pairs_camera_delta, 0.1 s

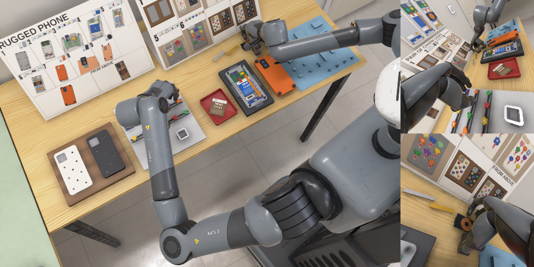R 186 -328 1363, 3 37 93, -34 -87 36, 27, tips 18 16 108, 27 77 109, 6 44 75, -13 40 67. L -94 -97 1171, 15 24 96, -37 91 -17, 21, tips 17 -28 123, 25 -66 125, 6 -65 125, -14 -66 121. Base. Camera 1147, -3 -38 -93

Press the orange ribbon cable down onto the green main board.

R: position x=+0 y=+0 z=+0 grip=-3 thumb thumb_x=+0 thumb_y=+3 thumb_z=+0 index index_x=+0 index_y=-3 index_z=+0 middle middle_x=+0 middle_y=+0 middle_z=-1 ring ring_x=+0 ring_y=+0 ring_z=-1 | L: position x=+0 y=+0 z=+0 grip=+1 thumb thumb_x=+0 thumb_y=+0 thumb_z=+0 index index_x=+0 index_y=+0 index_z=+0 middle middle_x=+0 middle_y=+0 middle_z=+0 ring ring_x=+0 ring_y=+0 ring_z=+0 | base forward=+0 left=+0 turn_left=+0.0
